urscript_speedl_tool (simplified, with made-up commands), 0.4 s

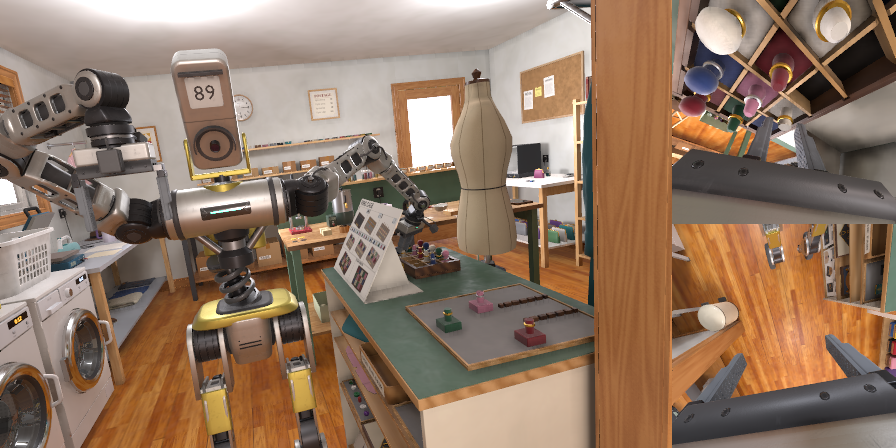R -360 61 656, 0 100 0, 97 0 23, 110. L 210 379 1458, -32 88 34, -73 0 -69, 31. Base. Camera 447, -2 17 98, 99 12 0

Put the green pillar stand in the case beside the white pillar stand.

right: speedl(in_tool([0.000, 0.000, 0.000, 0.00, 0.00, 0.00]), a=5)
right: rq_move(0)
left: speedl(in_tool([0.064, 0.060, -0.158, 0.02, 0.05, 0.04]), a=5)
left: rq_move(184)
set_base([0.000, 0.000, 0.000])
